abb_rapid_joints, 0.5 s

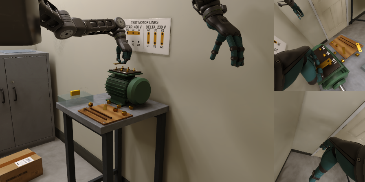R joints 106 -6 -127 50 -76 100 -40, 629 -67 286, 3 3 -100, -7 -100 -3, 96, tips 15 -12 123, 21 106 124, 4 106 125, -13 107 122. L joints 53 51 -29 45 84 -101 -95, 540 548 190, -7 9 -99, -17 98 10, 6, tips 18 -31 108, 18 -59 109, 6 -45 63, -10 -43 56. Torso joints 368. Base. Camera 31 -580 370, 46 85 -26, 88 -47 2
T_ROB_R: MoveAbsJ [106.0,-5.9,-127.0,49.6,-75.6,99.8,-39.6], vmax, fine, tool0;
T_ROB_R: g_MoveTo 96.0;
T_ROB_R: Set_thumb [14.9,-12.0,123.1];
T_ROB_R: Set_index [21.1,105.6,124.2];
T_ROB_R: Set_middle [3.9,106.3,125.3];
T_ROB_R: Set_ring [-12.6,106.7,121.6];
T_ROB_L: MoveAbsJ [53.1,51.5,-28.9,45.3,83.9,-101.0,-94.7], vmax, fine, tool0;
T_ROB_L: g_MoveTo 6.4;
T_ROB_L: Set_thumb [17.6,-30.5,107.7];
T_ROB_L: Set_index [18.3,-58.6,108.7];
T_ROB_L: Set_middle [6.4,-45.2,62.5];
T_ROB_L: Set_ring [-9.9,-43.1,55.7];
Set_torso [367.7];
Set_base [0.0,0.0,0.0];

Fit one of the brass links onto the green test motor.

T_ROB_R: MoveAbsJ [106.0,-5.9,-127.0,49.5,-75.6,99.8,-39.6], vmax, fine, tool0;
T_ROB_L: MoveAbsJ [52.9,50.7,-28.9,44.0,83.5,-100.0,-94.0], vmax, fine, tool0;
T_ROB_L: g_MoveTo 0.0;
T_ROB_L: Set_thumb [17.0,-39.4,100.8];
T_ROB_L: Set_index [20.7,-45.5,100.9];
T_ROB_L: Set_middle [6.4,-44.4,63.2];
T_ROB_L: Set_ring [-9.9,-42.3,56.5];
Set_base [-0.1,0.0,0.0];
